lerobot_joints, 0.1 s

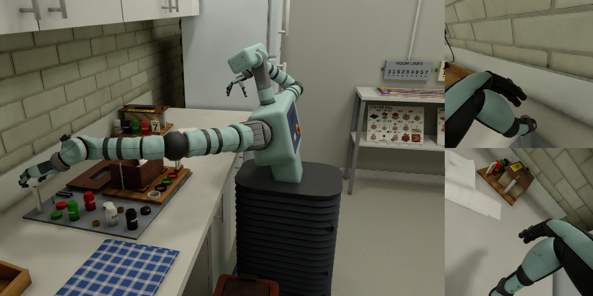R joints -30 83 88 134 137 -111 70, 326 -392 193, 0 0 -100, 100 0 0, 81, tips 13 -10 103, 18 89 104, 3 90 105. L joints 90 78 -77 40 97 -38 78, 722 635 128, 65 -20 -74, -40 -91 -10, 30, tips 12 -18 104, 20 -61 105, 6 -60 105. Torso joints 147. Base. Camera -150 1392 640, 28 -88 -38, -95 -30 -1
{"right_j1.pos": -30.0, "right_j2.pos": 82.7, "right_j3.pos": 87.7, "right_j4.pos": 133.6, "right_j5.pos": 136.9, "right_j6.pos": -111.4, "right_j7.pos": 69.7, "right_grip.pos": 100, "right_thumb_x.pos": 12.6, "right_thumb_y.pos": -10.4, "right_thumb_z.pos": 103.3, "right_index_x.pos": 17.8, "right_index_y.pos": 89.0, "right_index_z.pos": 104.3, "right_middle_x.pos": 3.4, "right_middle_y.pos": 89.6, "right_middle_z.pos": 105.3, "left_j1.pos": 89.6, "left_j2.pos": 78.3, "left_j3.pos": -76.5, "left_j4.pos": 40.0, "left_j5.pos": 96.7, "left_j6.pos": -38.0, "left_j7.pos": 78.2, "left_grip.pos": 37, "left_thumb_x.pos": 12.5, "left_thumb_y.pos": -17.8, "left_thumb_z.pos": 104.3, "left_index_x.pos": 20.3, "left_index_y.pos": -60.9, "left_index_z.pos": 105.4, "left_middle_x.pos": 5.6, "left_middle_y.pos": -60.3, "left_middle_z.pos": 105.3, "t1.pos": 146.7, "forward.pos": 0.0, "left.pos": 0.0, "turn_left.pos": 0.0}

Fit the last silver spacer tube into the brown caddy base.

{"right_j1.pos": -30.0, "right_j2.pos": 82.8, "right_j3.pos": 87.7, "right_j4.pos": 133.6, "right_j5.pos": 136.8, "right_j6.pos": -111.3, "right_j7.pos": 69.7, "right_grip.pos": 100, "right_thumb_x.pos": 12.6, "right_thumb_y.pos": -10.3, "right_thumb_z.pos": 103.3, "right_index_x.pos": 17.8, "right_index_y.pos": 89.0, "right_index_z.pos": 104.3, "right_middle_x.pos": 3.4, "right_middle_y.pos": 89.6, "right_middle_z.pos": 105.3, "left_j1.pos": 88.4, "left_j2.pos": 78.3, "left_j3.pos": -76.7, "left_j4.pos": 40.7, "left_j5.pos": 96.0, "left_j6.pos": -36.7, "left_j7.pos": 78.8, "left_grip.pos": 37, "left_thumb_x.pos": 12.6, "left_thumb_y.pos": -17.7, "left_thumb_z.pos": 104.3, "left_index_x.pos": 20.3, "left_index_y.pos": -60.9, "left_index_z.pos": 105.4, "left_middle_x.pos": 5.5, "left_middle_y.pos": -60.3, "left_middle_z.pos": 105.3, "t1.pos": 146.7, "forward.pos": 0.0, "left.pos": 0.1, "turn_left.pos": 0.0}
